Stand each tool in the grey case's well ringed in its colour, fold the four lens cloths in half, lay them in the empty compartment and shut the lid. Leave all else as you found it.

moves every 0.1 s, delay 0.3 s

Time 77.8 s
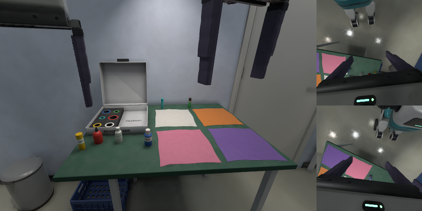C522 R539516317500600500408500461128e591483275 L453527305500600500408500461128e433482236 E477522

hold
R500498500 L500498500
R500491500e500491500 L500491500e500491500
R500483500e501482500 L500483500e500482500
R500477500e500478500 L500477500e500478500
R500474500e497478500 L500474500e502479501
R500475500e497478500 L500475500e502480501
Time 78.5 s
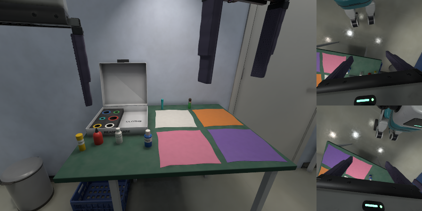C522 R539516317500600500408500461128e591484275 L453527305500600500408500461128e433483236 E477522

R500480500e500480500 L500480500e500480500
R500481500e501480500 L500481500e499480500
R500480500e500479500 L500480500e500480500
R500481500e501480500 L500481500e499480500
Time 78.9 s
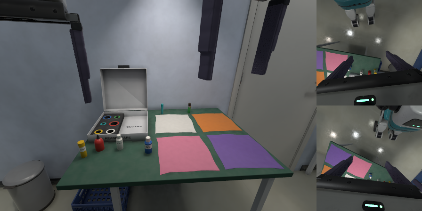C522 R539514317500600500408500461128e590484275 L453525305500600500408500461128e434483236 E477522

R500487500e504482500 L500487500e498480498
Le498488498
hold
hold
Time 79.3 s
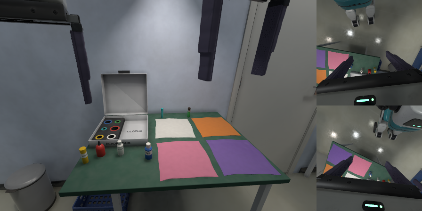C522 R539515317500600500408500461128e590484275 L453526305500600500408500461128e434483237 E477522

hold
hold
B500500499
B500500492
B500500479
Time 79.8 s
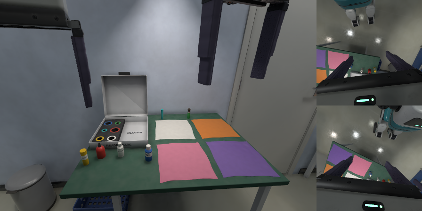C522 R539516317500600500408500461128e591483275 L453527305500600500408500461128e433482236 E477522

B500500464
R502500500 L502499501 B500500451
B500500441
L501500500 B500500434
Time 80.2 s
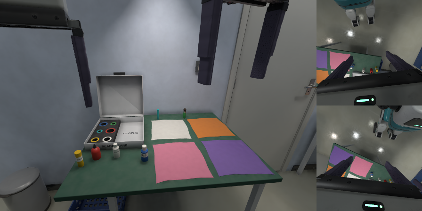C522 R539516317500600500408500461128e590483276 L453527305500600500408500461128e433482235 E477522

B500500429
B500500428
B500500429
L500500500 B500500434
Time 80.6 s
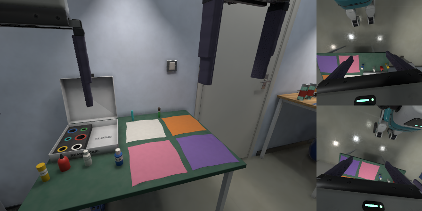C522 R539516317500600500408500461128e589483277 L454527305500600500408500461128e433482234 E477522

B500500441
B500500451
B500500463
B500500477
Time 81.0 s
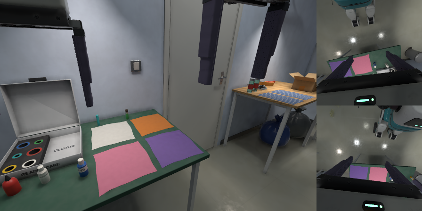C522 R539516317500600500408500461128e590483277 L454527305500600500408500461128e433482235 E477522

B501500490
R498500500 L498500499 B507500494
B520500488
B534499478
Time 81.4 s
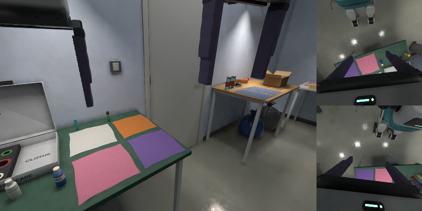C522 R539516317500600500408500461128e591483275 L454527305500600500408500461128e433482236 E477522

R500501504 L500502504 B546499469
R501501502 L501501503 B554498464
B559498461
B560498460
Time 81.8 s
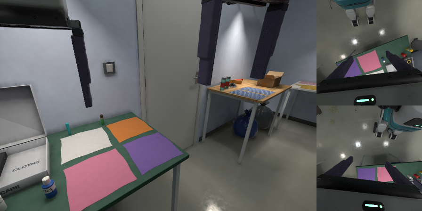C522 R538516317500600501408500461128e591483274 L453527305500600500408500461128e434482233 E477522

B558498461
B551498465
B541499472
B529499480
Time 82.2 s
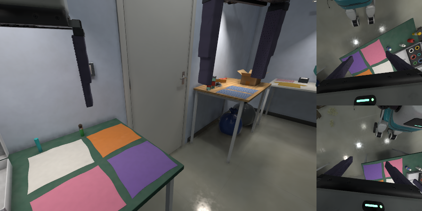C522 R539516316500600500408500461128e592483273 L453527305500600500408500461128e435482232 E477522

B516500489
R500499499 L500499498
hold
hold
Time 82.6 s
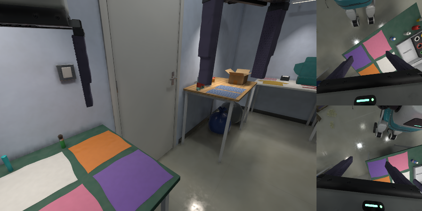C522 R539516316500600500408500461128e591483274 L453527305500600500408500461128e434482235 E477522

R500500500
hold
hold
hold
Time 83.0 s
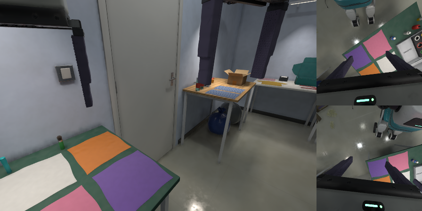C522 R539516317500600500408500461128e591483275 L453527305500600500408500461128e433482236 E477522

hold
E502500
E516504
E543510
E577518
E609525
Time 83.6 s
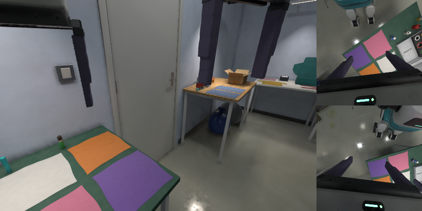C522 R539516316500600500408500461128e591483274 L454527305500600500408500461128e433482236 E477522

E631530
E641532
E637531
E621528
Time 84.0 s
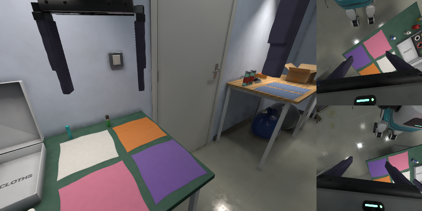C526 R567514299500600500400500494128e602481242 L483525317500600500400500494128e441480259 E497527

E593521
E557513
hold
hold
